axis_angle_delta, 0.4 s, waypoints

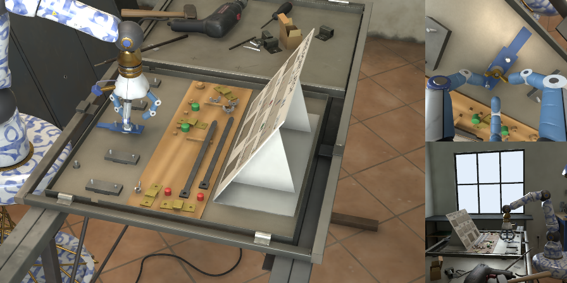R 432 55 932, -1 -1 -100, -10 99 -1, 47, tips 0 -32 132, 29 15 133, -28 15 133. Base. Camera 1015 -1362 2024, -20 77 -61, 97 26 1

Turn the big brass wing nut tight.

position: -3.1 -1.6 0.0; rotation: 0.20 -0.83 -0.52 0.3; gripper: 4.7; thumb: 0.0 0.0 0.1; index: -0.2 0.1 0.0; middle: 0.0 0.0 0.0
base: 0.0 0.0 0.0
